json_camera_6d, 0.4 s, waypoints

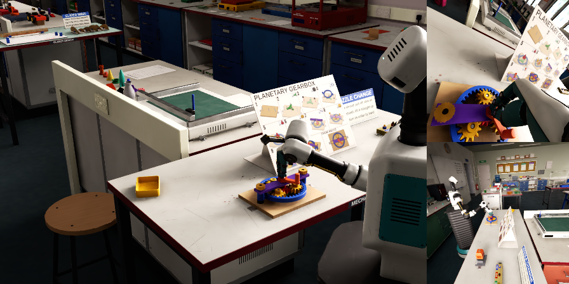R 239 110 1786, -1 92 40, -10 -40 91, 0, tips 15 43 124, 24 50 126, 6 49 125, -10 42 59, -22 41 54. Base. Camera 885, -3 -92 -38
{"arm": {"position": [0.239, 0.110, 1.786], "rotation": [-0.995, 0.031, -0.096, -0.100, -0.400, 0.911], "gripper": 0.000, "thumb": [0.015, 0.043, 0.124], "index": [0.024, 0.050, 0.126], "middle": [0.006, 0.049, 0.125], "ring": [-0.010, 0.042, 0.059], "little": [-0.022, 0.041, 0.054]}, "base": [0.000, 0.000, 0.000]}

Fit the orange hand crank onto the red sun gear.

{"arm": {"position": [0.241, 0.101, 1.781], "rotation": [-0.995, 0.031, -0.096, -0.100, -0.400, 0.911], "gripper": 0.000, "thumb": [0.016, 0.054, 0.119], "index": [0.022, 0.045, 0.123], "middle": [0.006, 0.046, 0.123], "ring": [-0.010, 0.042, 0.059], "little": [-0.021, 0.040, 0.054]}, "base": [0.000, 0.000, 0.000]}
